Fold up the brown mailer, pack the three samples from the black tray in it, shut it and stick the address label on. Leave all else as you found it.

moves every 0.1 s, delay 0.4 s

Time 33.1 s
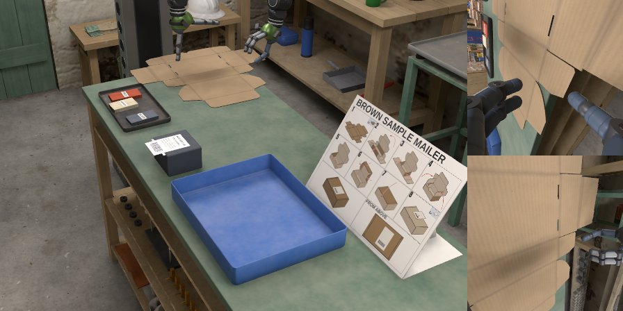C533 R465727811555581519571443541126t500396626i512603629m488604628e386680868 L518740812440562449547579540055t500537646i512465647m488465646e492670900

Rt500525517i500487510m500483513
Rt500519514i500489509m500483513
Rt500525513i500489508m500482511
Rt500529511i500481511m500481510
Rt500529509i500481510m500480509
Rt500529506i500480509m500480507
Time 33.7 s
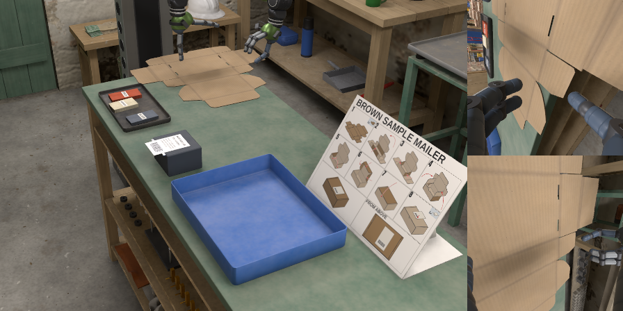C533 R465727811555581519571443541126t500412638i512593637m488594636e386680868 L518740813440562449547579540055t500537646i512465647m488465646e492670901

Rt500523502i500480507m500480506
Rt500519500i500482506m500479505
Rt500514498i500483504m500479503
Rt500512497i500488502m500480502
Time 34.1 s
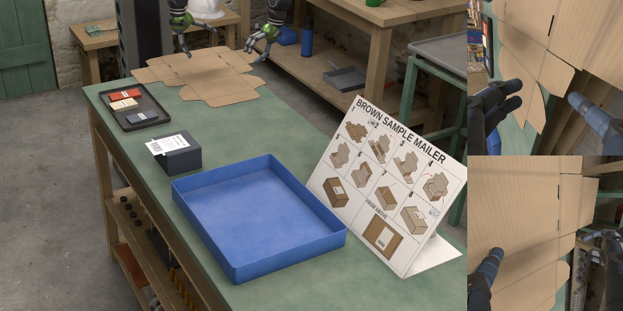C533 R465727811555581519571443541114t500442651i512575648m488572648e386680868 L518740813440562449547579540055t500537646i512465647m488465646e492670901

Rt500511497i500494501m500485501
Rt500511496i500494500m500488499
Rt500510496i500494500m500492499
R499508501t500503497i500516492m500526493 L498506500
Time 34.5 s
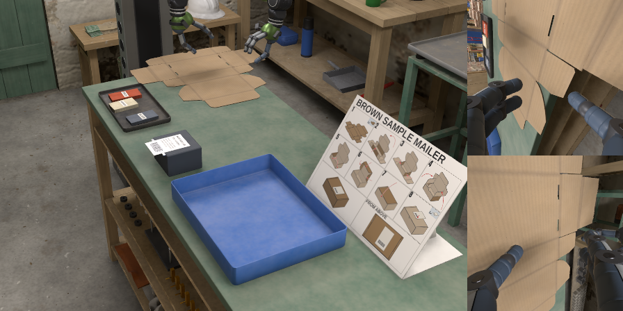C533 R465727811555581519571443541069t500465651i512554655m488548654e386680868 L518740813440562449547579540055t500537646i512465647m488465646e492670901

R500524501i500515491m500520493 L497518498500501500500
R500540501t500498499i500515492m500509494 L494525496
R500548501500501500500i500501496m500501497 L489524494
R499546501i500492499m500492499 L485516493
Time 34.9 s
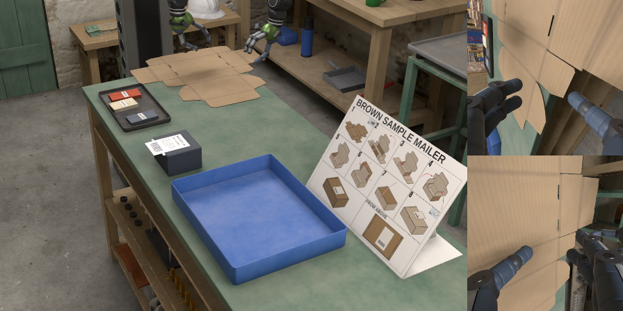C533 R465727811555581519571443541045t500477647i512546655m488534653e386680868 L518740813440562449547579540055t500537646i512465647m488465646e492670901

R499538501i500489500m500490500 L480508492
R499526501i500489500m500490499 L480498493
R499514501i500489500m500489500 L484489495500498499500
Ri500489500m500488500 L489483498
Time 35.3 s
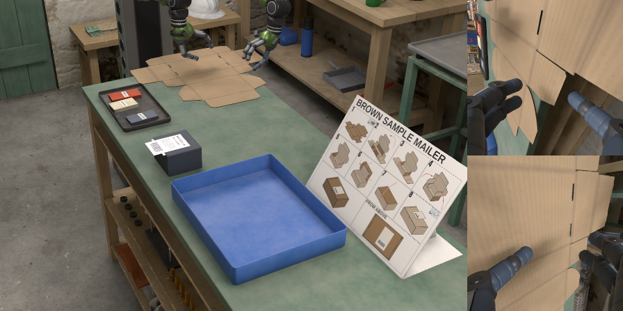C533 R466740811555581519571443540061t500476645i512559647m488549647e386680868 L516748811439561450547579539055t500537646i512465647m488465646e494667897

Ri500489500m500488500 L492479499
Ri500488500m500488500 L492476499
Ri500488500m500494500 L489473498
Ri500488500m500494500 L483472495
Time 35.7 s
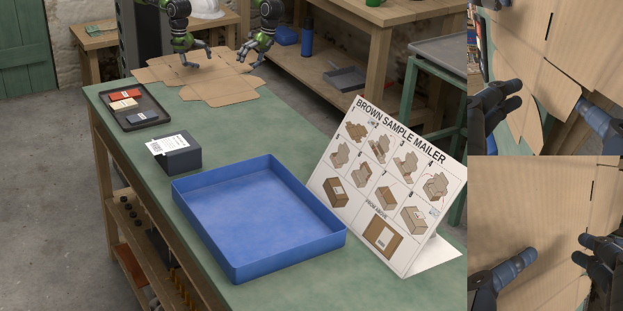C533 R465747810555581518571443540042t500483643i512546647m488538647e387679868 L511747808440562449547578540055t500537646i512465647m488465646e491668897

Ri500496500m500499500 L476472491
Rt500496502i500499499m500495499 L469476486t500498500
Rt500491504i500494500m500498500 L463484484
Rt500489504 L460496482
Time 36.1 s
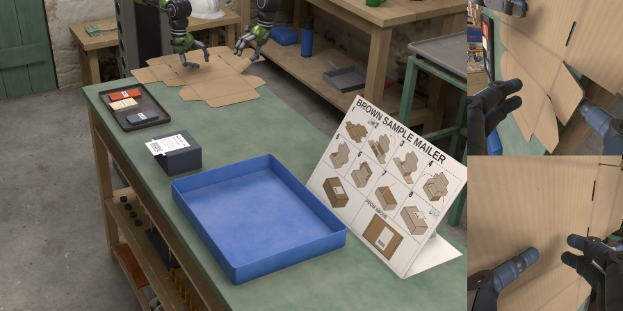C533 R465747810555582518572443540028t500484642i512533647m488526647e387679868 L508740808441562449547578540056t500538646i512465647m488465646e487672900

Rt500487504i500494500 L461508483
Rt500485505 L466517485t500497499
Rt500484505 L474524488
Rt500482505 L483524492
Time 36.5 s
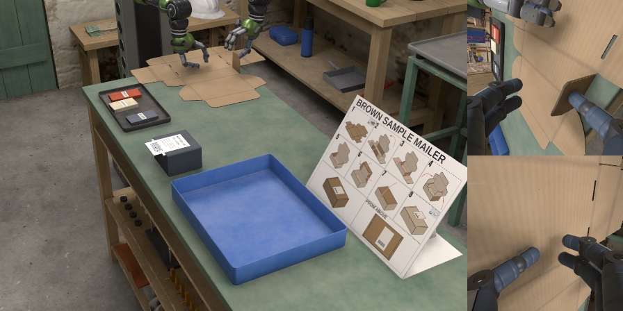C533 R465748810555582518572443540023t500485642i512527647m488523647e387679868 L498733803441562449547578541056t500538646i512465647m488465646e483673901

Rt500481505 L490520496
Rt500480505 L496509499t500501500
Rt500478505 L501496501t500502501
Rt500477505 L508485504
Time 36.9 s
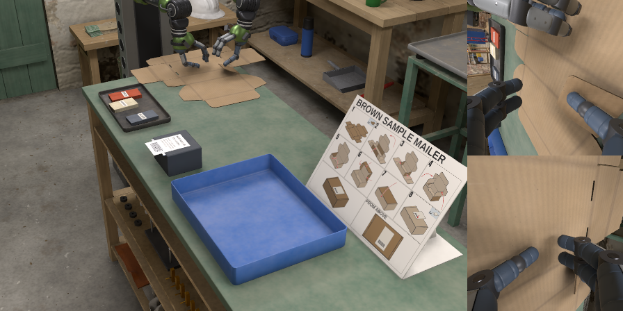C533 R466747810555582518572443540022t500483643i512523647m488523647e387679868 L487738798441562449547578540053t500535645i512465647m488465646e479673898

Rt500476505 L519474509t500504501
Rt500475504 L534471516t500503501
Rt500474504 L550475524
Rt500473504 L550484524t500501500
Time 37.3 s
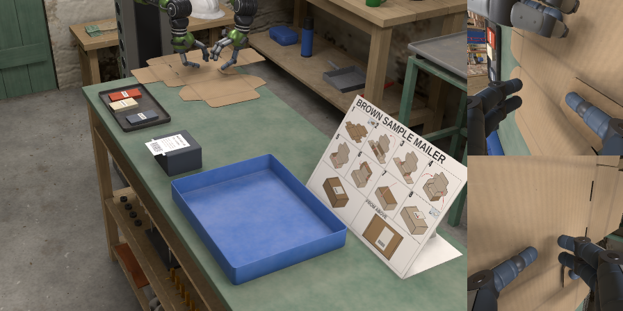C533 R466747810555582518572443540024t500482644i512523647m488523647e387679868 L486741798441562449547578540052t500534645i512465647m488465646e479672897

Rt500472504 L534491516
Rt500472504 Lt500499499
Rt500471504 L504499501500500500500
Rt500471504
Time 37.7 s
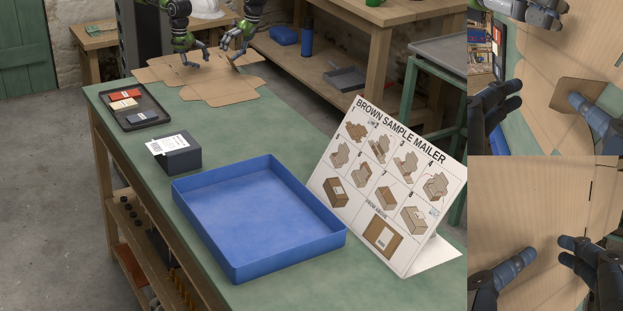C533 R466746811555581518571443540025t500481644i512523647m488523647e387679867 L498732803441562449547578540056t500538646i512465647m488465646e481673900

Rt500470503
Rt500469503
Rt500468503
Rt500468503
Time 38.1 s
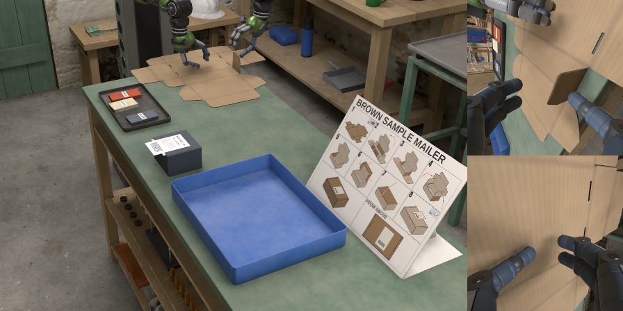C533 R466746811555581518571443540026t500480645i512523647m488523647e387679867 L504731806440562449547579540055t500537645i512465647m488465646e485673901

Rt500467503 L499500498
hold
Rt500467503
Rt500466503
Rt500466502
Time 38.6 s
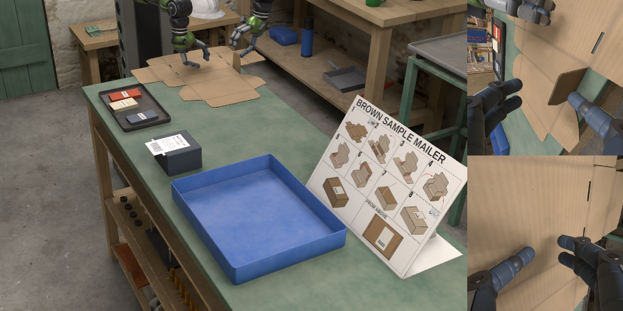C533 R466746811555581518571443540027t500479645i512523647m488523647e387679867 L504731806440562449547579540055t500537645i512465647m488465646e485673901

hold
Rt500465502 L499500503500499500500t500504500i500496499m500496500
L494500521500495501500t500510500i500490499m500490500
L488499543499490501500
L484498560499487501500i500493500
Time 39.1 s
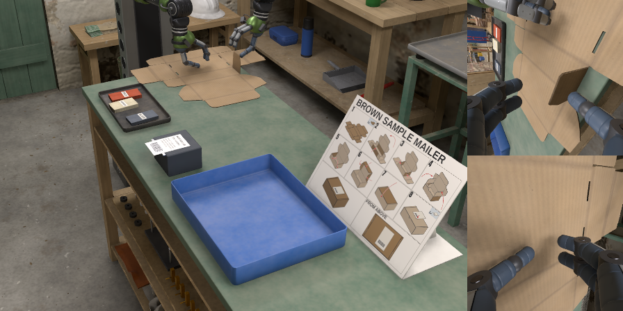C533 R466746811555581518571443540027t500478645i512523647m488523647e387679867 L504731806440562449547579540055t500537645i512465647m488465646e485673901

L481497567498485501500
L479497567498485502500
L475499565498484502500
L467502560499484501500
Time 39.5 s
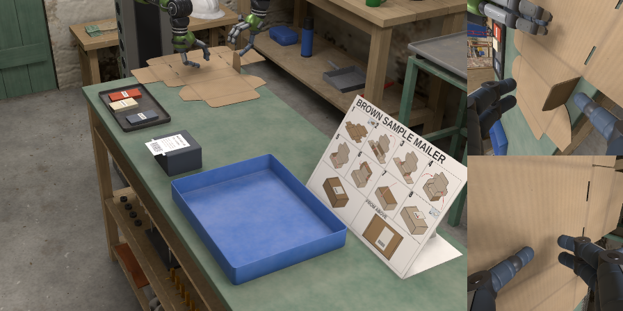C533 R467746811555581519571442540028t500478645i512523647m488523647e387679867 L502731814444561444544579543071t500545645i512457646m488457647e481677908

L458506554500483501500
L451509550500483501500
L449510547500483501500
L448511546500483500500
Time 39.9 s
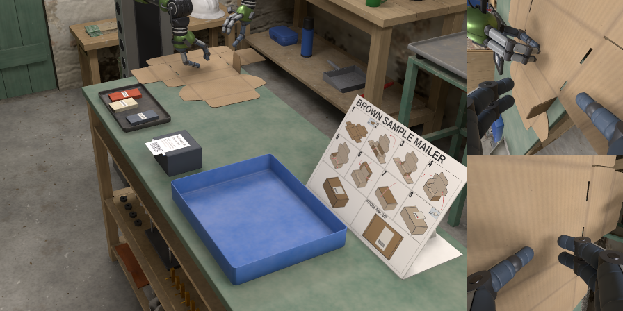C533 R467746811555581518571442540028t500477645i512523647m488523647e387679867 L495730836454559434534581548074t500546645i512455646m488455646e467685932

L449514543500483500500
L458526530500485500500
L470538513500487500500
L483541494
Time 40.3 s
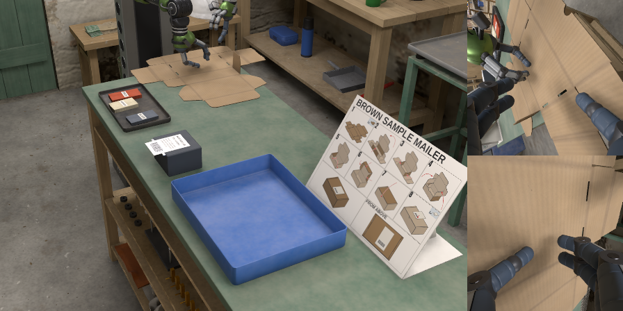C533 R467746811555581518571442540028t500477645i512523647m488523647e387679867 L480733853468559426524581554074t500546645i512455646m488455646e452685956

L492534480500496501500
L501519466
L506505460500499500500
L506489468
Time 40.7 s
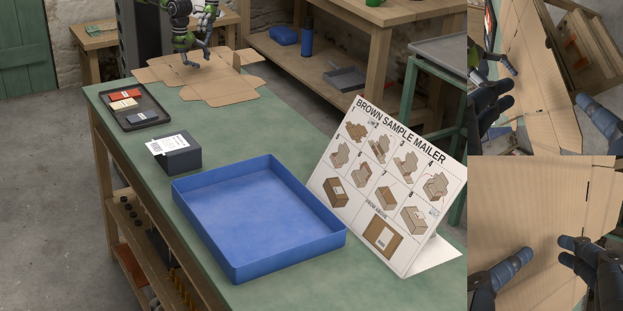C533 R467746811556581518571442540029t500477645i512523647m488523647e387679867 L467742862481559422514581557074t500546645i512455646m488455646e449680976

L503477483
L502469492
L503463491
L506463484t500498501
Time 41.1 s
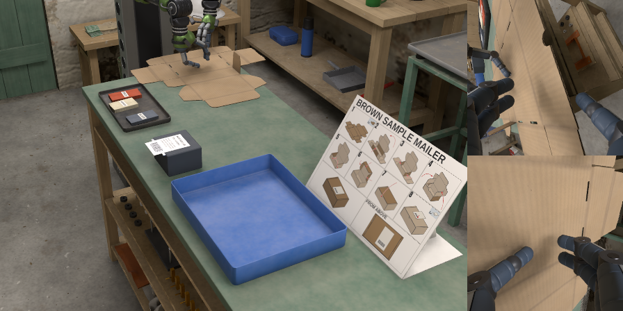C533 R467746811555581518571442540029t500477645i512523647m488523647e387679867 L467748852483558421513581557074t500546645i512455646m488455646e453682969

L509466478t500496501
L512472472
L514479467t500493500
L516488464t500491500
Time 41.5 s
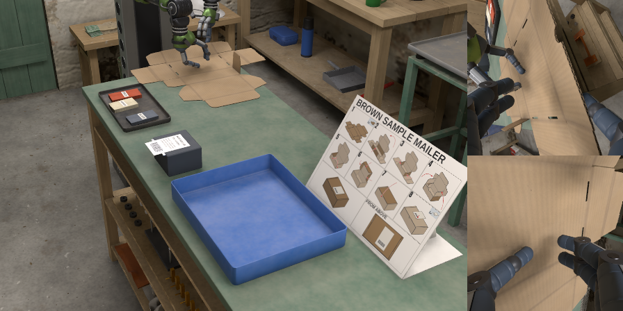C533 R467746811555581518571442540029t500477645i512523647m488523647e387679867 L468738849483559421512581557077t500550645i512455646m488455646e454683966

L516496462t500490500
L516505464t500490500
L514511467t500490500
L511515473t500491500
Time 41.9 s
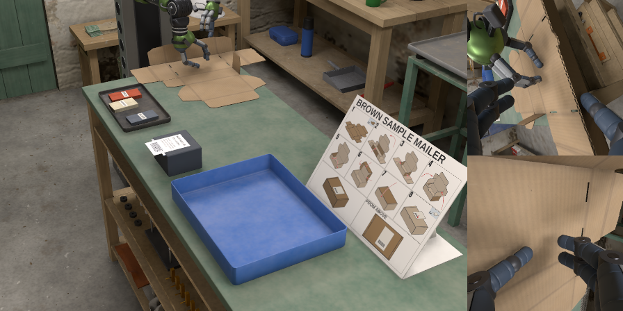C533 R467746810555581518571443540029t500476645i512523647m488523647e387679867 L472729840483559421512581558079t500552645i512455646m488455646e456685958

Rt500468502 L508516480
L505512488
L502507494t500500501
Rt500470502 L496496506t500503501
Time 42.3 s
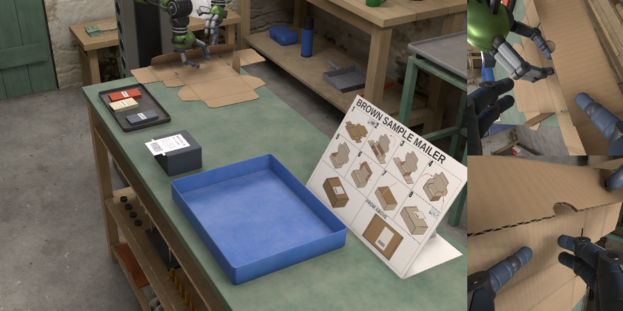C533 R467746810555581518571443540030t500476645i512523647m488523647e387679867 L477731830483559421512581558072t500545645i512455646m488455646e459686946

L490486518t500505502
Rt500471502 L483486533t500506501
L478492544t500506501
Rt500471502 L478503545t500505500
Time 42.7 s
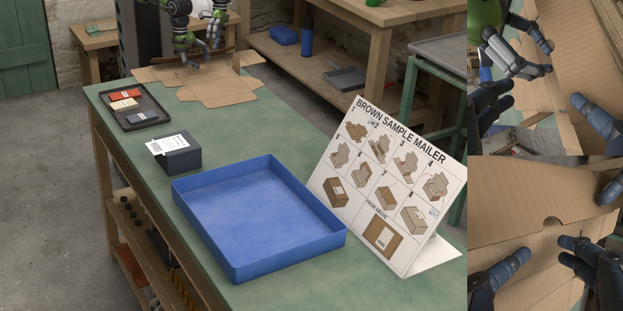C533 R467745810556581517571443541031t500474645i512523647m488523647e388679867 L478733827483560422512580558067t500539645i512455646m488455646e460686942

L481511539t500504500
L488511525t500501499
Rt500472502
hold
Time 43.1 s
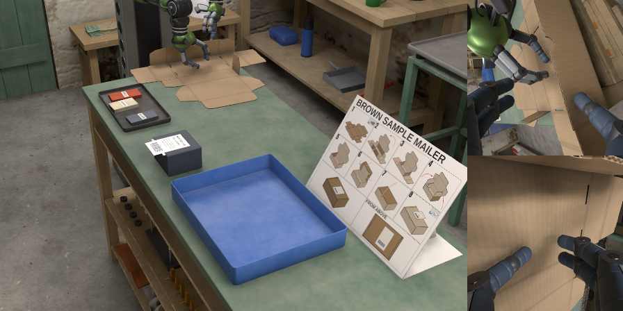C533 R467745810555581517571443541031t500475645i512523647m488523647e387679867 L473729837483559421513581558073t500545646i512455646m488455646e457686952

hold
hold
Rt500473503 L509504505500514500500
L519507511500527501500
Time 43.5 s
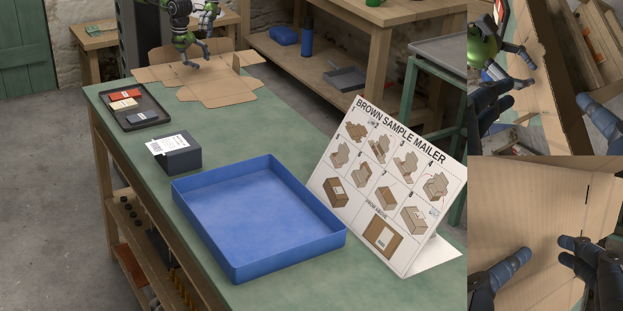C533 R467745810555581517571443541031t500475645i512523647m488523647e387679867 L469732846483559421513581557074t500547645i512455646m488455646e455684963

L527509515499537501500
L529509516499540501500
L530509514499541500500
L530510511499541500500
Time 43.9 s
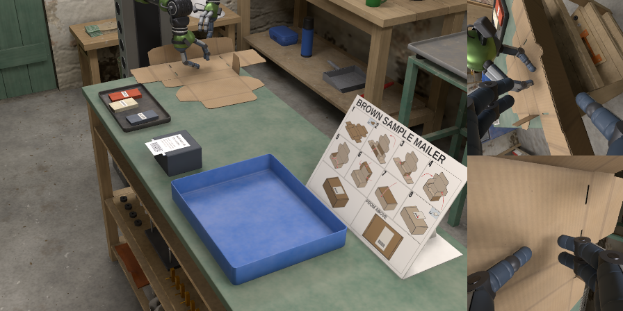C533 R467745810555581517571443541031t500475645i512523647m488523647e387679867 L470733846477559422517581556074t500547645i512455646m488455646e454684962

Rt500473503 L529511501500541500500
L528510490500539500500
L525506479500528499500
L521500473
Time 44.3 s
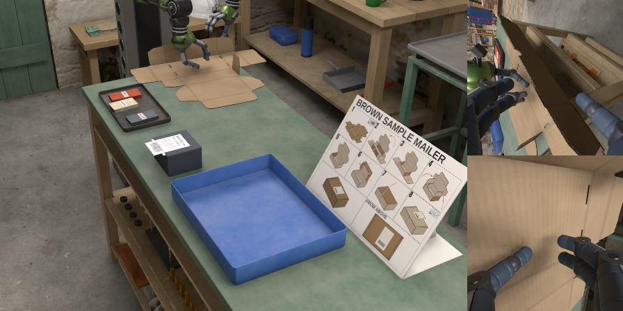C533 R467745810555581517571443541030t500476646i512523647m488523647e387679867 L479736852445557439539582542074t500547645i512455646m488455646e454686951

L513494468501506499500
L505490465
L495488464
Rt500473502 L487490466
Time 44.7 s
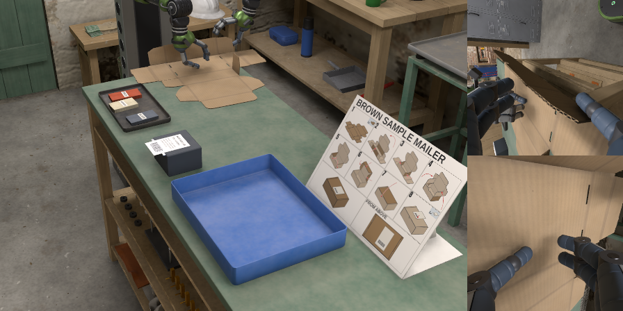C533 R467745810555582517571443541030t500476646i512523647m488523647e387679867 L488739849425557465552582524074t500547645i512455646m488455646e467686934

L478494474
L472498482
L469500489
L469502493t500499501
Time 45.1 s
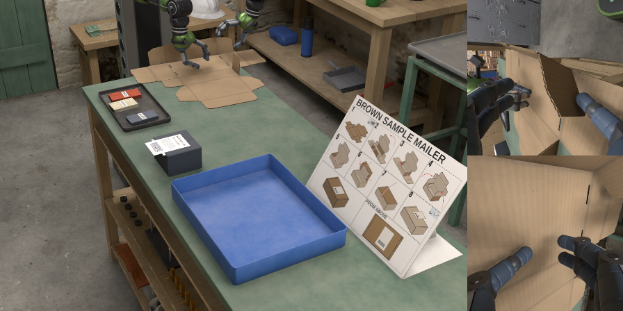C533 R467745810555582517571443541030t500476646i512523647m488523647e387679867 L490736838425558468553582523075t500547645i512455646m488455646e473683924

L471503497
L472505501
L476506505
L480506507
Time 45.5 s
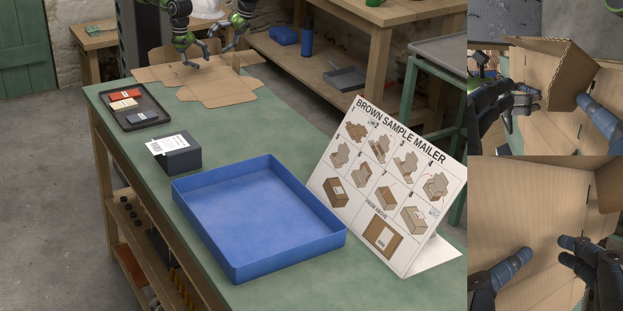C533 R466746810555582517571443541029t500476645i512523647m488523647e387679867 L481735832425558468553581523075t500547645i512455646m488455646e472683921

Rt500472503 L484505508t500499500
L489504507
Rt500472502 L493503505
L497501502t500499499
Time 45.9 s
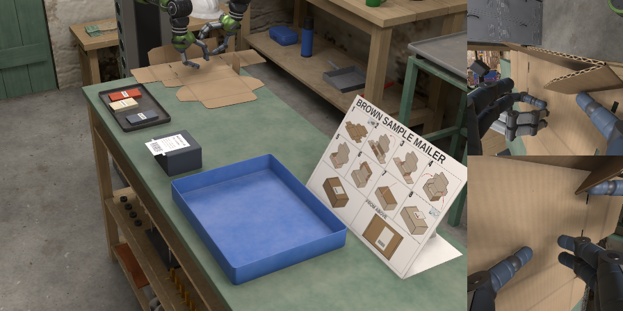C533 R466746810555582517571443541029t500476645i512523647m488523647e387679867 L473737832425558468553581523075t500547646i512455646m488455646e469684923

L503499499
L510497497
L519495496t500501500
L526495497
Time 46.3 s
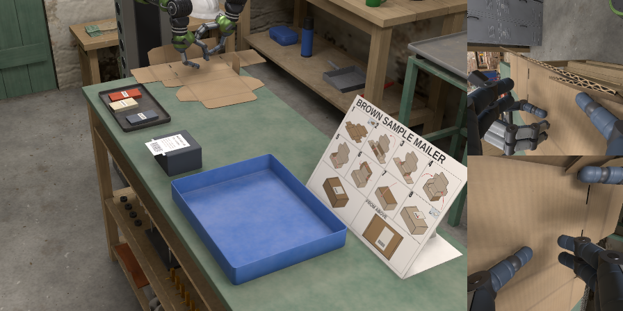C533 R467745810555582517571443541030t500476645i512523647m488523647e387679867 L469738834425558468553582523074t500546646i512455646m488455646e467685927

L530496500
L531496503
L531497507
L528498510
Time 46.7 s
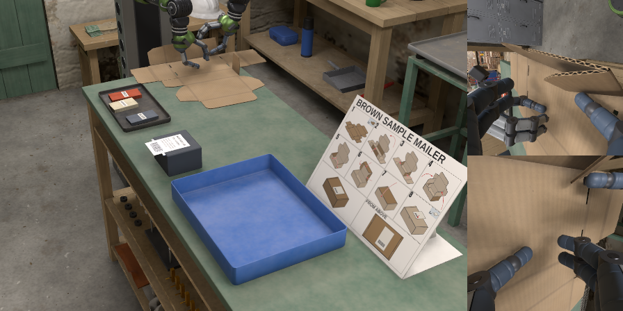C533 R467745810555581517571443541030t500476645i512523647m488523647e387679867 L473737833425558468553582523073t500545645i512455646m488455646e468684925

L520499508
Rt500472503 L510500505
hold
hold
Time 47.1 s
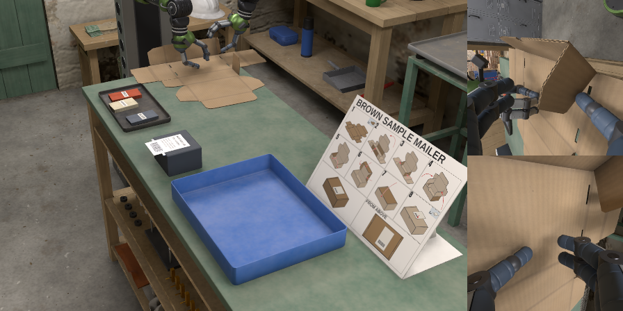C533 R467745810555582517571443541030t500476645i512523647m488523647e387679867 L483736835425557468553582523074t500546645i512455646m488455646e471684923

hold
R495508505t500471502i500501500m500501500 L500497501t500499500i500501500m500501500
R491489504t500461499i500509500m500509500 L504482505500500496500t500491500i500509500m500510500
R486467503501502501500t500451495i500517500m500518500 L507464508501499492500t500488500i500512500m500512500
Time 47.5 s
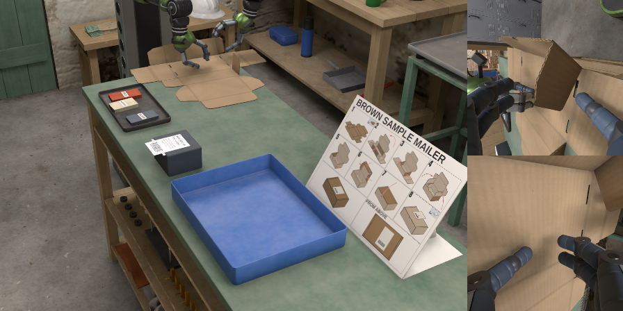C533 R467745810555582517571443541030t500476645i512523647m488523647e387679867 L487736837425558468553582523074t500546645i512455646m488455646e473683923

R482447501501503500500t500449493i500521500m500521500 L503453503501499487500t500488500i500512500m500512500
R480437499501503499500t500467492 L494454493502499485500t500488500i500512500m500512500
R469441498502502497500t500508501 L481468477502500484500t500488500i500512500m500512500
R455455498504502495500t500525505 L472483464503499485500t500496500i500503500m500503500
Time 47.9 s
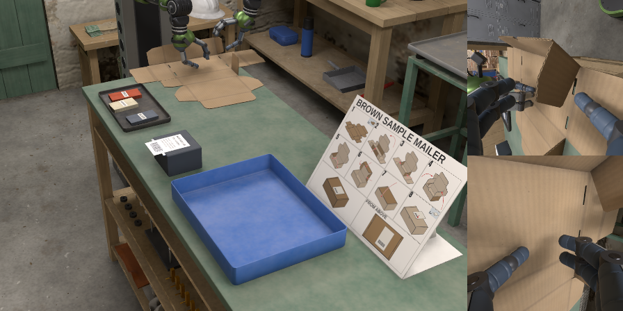C533 R466743810555582518572443540045t500465647i512527647m488527647e387679868 L488733837426559468554581523066t500542645i512459647m488459646e473684923

R441473496506501492500t500527505 L466496456503499486500t500488497i500510498m500509498
R433486496507501491500t500517502 L464503453502499487500t500499500i500501500m500501500
R429494496507501490500 L466516458501500490500t500490497i500508498m500508498
R429498499507501490500 L469529464501500493500t500501501i500501501m500501501
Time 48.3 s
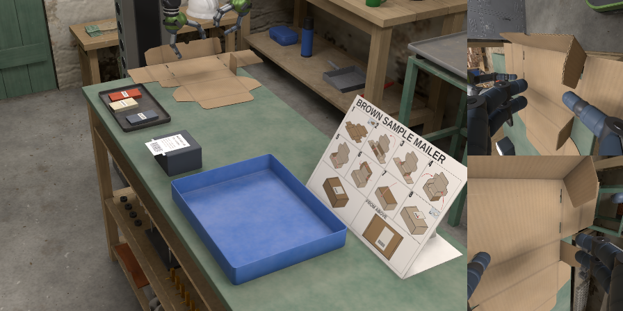C533 R458725810556581517572442537097t500431642i512545647m488544647e383681870 L486720834438572469567570525038t500528646i512473647m488473647e471684923

R434508508507502490500 L474541473t500495499i500504499m500504499
R441519519507502490500 L478546478t500503502i500498501m500498501
R452531531507503490500 L483543484t500503501i500499501m500499501
R461538538506503491500 L488535489
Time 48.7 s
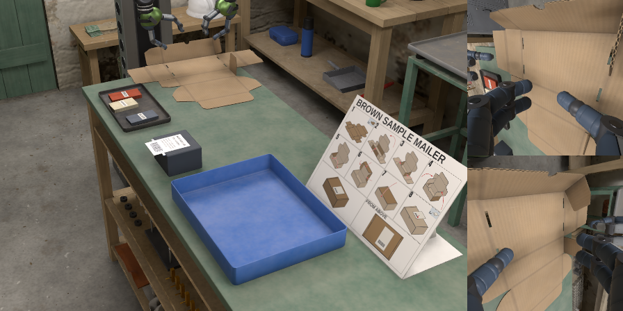C533 R436720808565573522566432531075t500453646i512545647m488545647e372684875 L476722819448580471576559528026t500521644i512478646m488478645e468681914

R472536537505503493500 L493529494
R480530531504503495500 L497526498
R488518520 L500524500
L500522501
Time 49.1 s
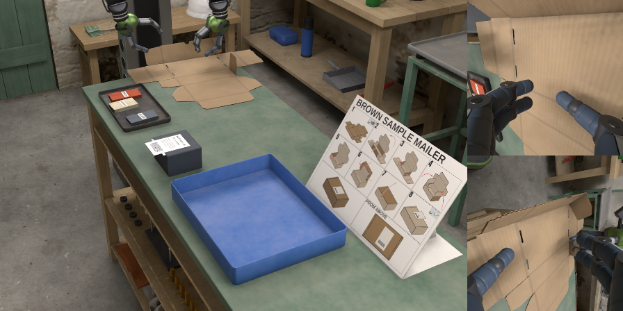C533 R417726814573563526558422524075t500453646i512545647m488545647e364686884 L468737811450582471577557528028t500523645i512477646m488477646e467679908

L501515501
R500501501
L499507501t500506503
L498506501500500500500t500509504
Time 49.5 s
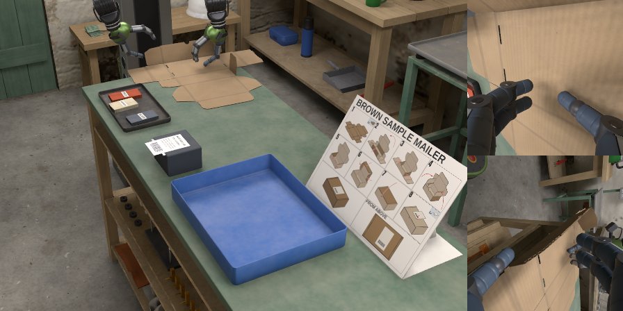C533 R411735823578557526554418518075t500453646i512545647m488545647e361686896 L467746810450582471577557528029t500524645i512477647m488477647e466678905

Lt500511504
Lt500513504
R505501499500499500500 Lt500515505
R519507496500494500500 Lt500516505
R531512490500491500500 Lt500518505
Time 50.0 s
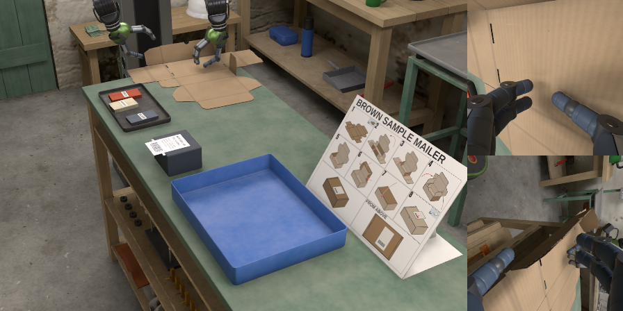C533 R411736823578557526554418518075t500453646i512545647m488545647e361686897 L468747810450582471577557528022t500516643i512477647m488477647e467678905

R530509481500492500500 Lt500519505
R524502473 Lt500520505
R521493471 Lt500521505
R523488474 Lt500523505
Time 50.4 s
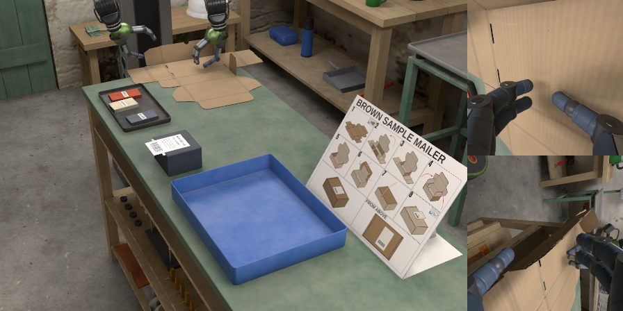C533 R412736823577557527554418519075t500453646i512545647m488545647e361686895 L468747809451582471578557528022t500517643i512477647m488477647e467678905

R529487480 Lt500524504
R533488488 Lt500525504
R533493500 Lt500525504
R531498510 L499508502t500526504
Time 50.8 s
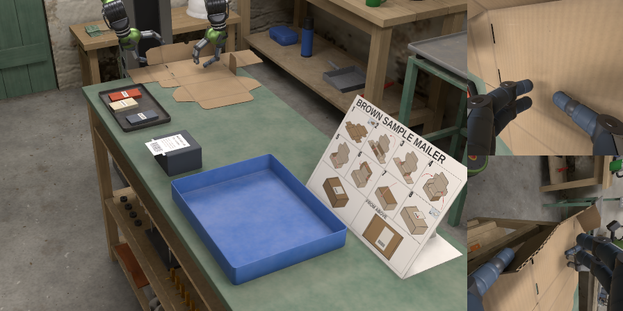C533 R421738816575557533553418523075t500453646i512545647m488545647e364686884 L468747809451582471577557528023t500518644i512477647m488477647e467678905

R528501515 Lt500527504
R526503517 Lt500528504
R522504518
R518505519t500501500 Lt500529504
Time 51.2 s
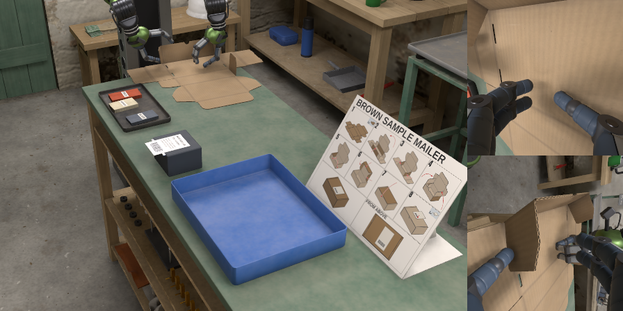C533 R431734811575557533553418523075t500453646i512545647m488545647e367685877 L467747809451582471577557528025t500519644i512477647m488477647e467678905

R513506520 Lt500530503
R508507519
R505507515 Lt500531503
R503505512t500501500 Lt500531503
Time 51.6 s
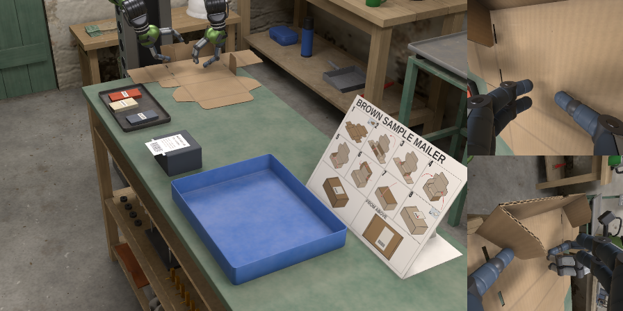C533 R440735816575558533553418523075t500453646i512545647m488545647e368685879 L467746809451582471577557528026t500520645i512477647m488477647e467678904

Lt500531503
R500501502 Lt500532503
R498499496
R494497489 Lt500533503
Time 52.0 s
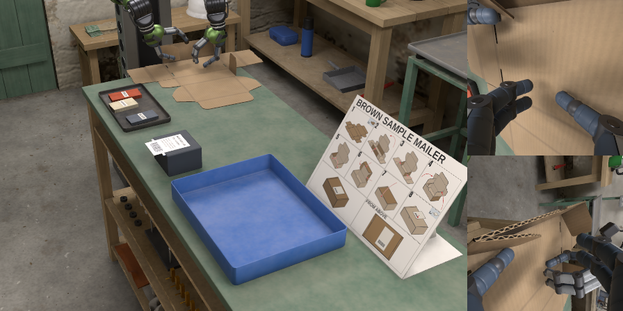C533 R443737823575558532553418523074t500453646i512545647m488545647e367686883 L467746809451582471577557528027t500521645i512477647m488477647e467678904

R489495482 Lt500533502
R484494479
R479495479t500499500 Lt500534502
R476497481
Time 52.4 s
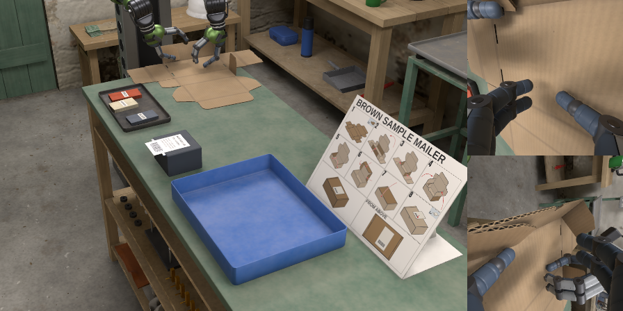C533 R443737824575557532553418523073t500455645i512545647m488545647e367686884 L467746809451582471577557528027t500522645i512477647m488477647e467678904

R473499483
R471500495500503500500
R466500525500512498500
R468501550501520497500 Lt500534502
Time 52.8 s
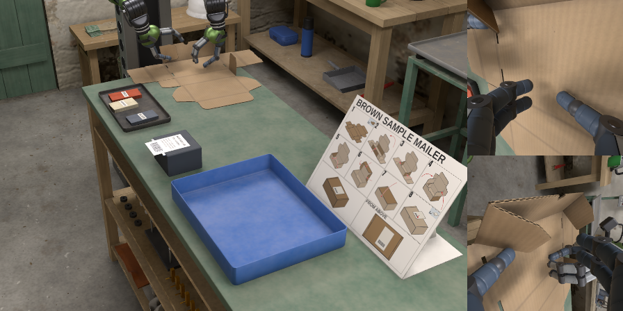C533 R438735818575557533552418523073t500454645i512545647m488545647e367685881 L467746809450582471577557528028t500523645i512477647m488477647e467678904

R484504551501526497500
R505505537500526498500
R525504522500523499500
R533499512500517500500
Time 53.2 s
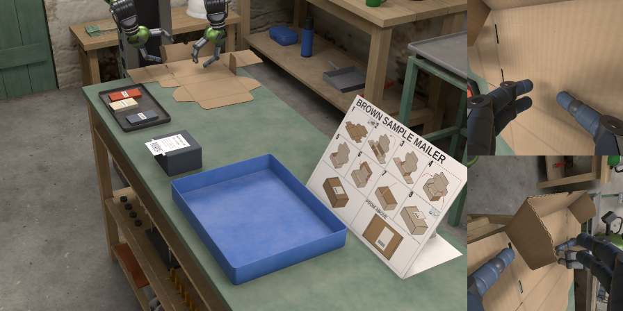C533 R428735816577557530553418521074t500454645i512545647m488545647e365686883 L467746809450582471577557528028t500523645i512477647m488477647e467678904

R529489499501510500500
R520483489
R513483483
R510487483
